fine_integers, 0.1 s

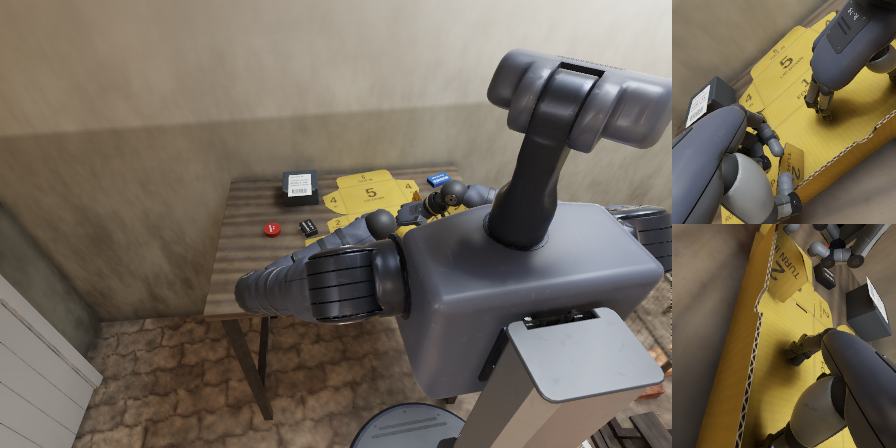R 529 -42 15, 22 -3 -97, 23 97 2, 90, tips 9 -5 124, 20 102 125, 6 98 125, -10 42 59, -22 41 53. L 459 77 79, 9 -1 -100, -99 5 -9, 8, tips 17 -31 106, 18 -63 105, 6 -43 72, -10 -40 65, -21 -39 58. Base. Camera -278 274 873, 72 -9 -69, -16 -99 -4
52935,-4170,1490,3422,28968,-130,9014,932,-494,12386,1984,10215,12454,569,9824,12515,-1015,4206,5882,-2174,4077,5321,45926,7685,7888,-21246,22298,-1116,776,1679,-3067,10646,1832,-6339,10541,649,-4347,7241,-1004,-3982,6503,-2136,-3945,5821,0,0,0

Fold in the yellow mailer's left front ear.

52561,-4715,-653,3304,29249,-440,7503,1535,-295,12501,2386,9766,12591,627,9740,12529,-1014,4142,6102,-2067,3971,5582,48082,9281,8148,-19341,24090,-1006,2858,1449,-1712,10715,1544,-7714,10739,649,-4325,7364,-1010,-3990,6516,-2112,-3946,5986,-2,0,0
